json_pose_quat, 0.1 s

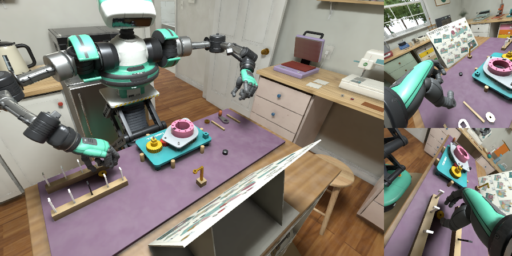R 460 -312 63, 0 -1 -100, 15 99 -1, 37, tips 15 21 124, 24 72 125, 6 73 125, -10 40 66, -21 39 59. L 519 252 179, 1 -47 -88, -88 41 -23, 30, tips 15 -16 107, 16 -78 108, 6 -43 74, -10 -40 66, -21 -39 60. Base. Camera 1005 -380 558, -64 52 -57, 61 79 4
{"right": {"position": [0.460, -0.312, 0.063], "rotation": [0.000, -0.075, -0.997, 0.003], "gripper": 0.037, "thumb": [0.015, 0.021, 0.124], "index": [0.024, 0.072, 0.125], "middle": [0.006, 0.073, 0.125], "ring": [-0.010, 0.040, 0.066], "little": [-0.021, 0.039, 0.059]}, "left": {"position": [0.519, 0.252, 0.179], "rotation": [0.122, 0.502, -0.830, 0.211], "gripper": 0.030, "thumb": [0.015, -0.016, 0.107], "index": [0.016, -0.078, 0.108], "middle": [0.006, -0.043, 0.074], "ring": [-0.010, -0.040, 0.066], "little": [-0.021, -0.039, 0.060]}, "base": [0.000, 0.000, 0.000]}

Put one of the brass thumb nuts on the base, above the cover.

{"right": {"position": [0.459, -0.317, 0.052], "rotation": [0.000, -0.071, -0.997, 0.006], "gripper": 0.039, "thumb": [0.015, 0.020, 0.124], "index": [0.024, 0.074, 0.125], "ring": [-0.010, 0.040, 0.067]}, "left": {"position": [0.519, 0.252, 0.178], "ring": [-0.010, -0.040, 0.065]}}
